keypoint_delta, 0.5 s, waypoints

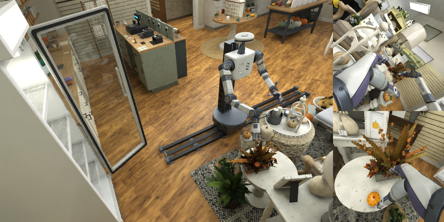R 677 1337 1105, 32 91 -25, -46 -8 -88, 96, tips 15 -12 123, 21 106 124, 4 106 125, -13 107 122, -28 104 102. L 990 1283 1590, -79 -14 -60, -61 5 79, 96, tips 15 12 123, 21 -106 124, 4 -106 125, -13 -107 122, -28 -104 102. Base. Camera 1524, -8 64 76, 99 12 0

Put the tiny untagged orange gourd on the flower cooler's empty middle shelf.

R500564499501500501501501501t500500500i500500500r500500500 L500501500500499500500499500
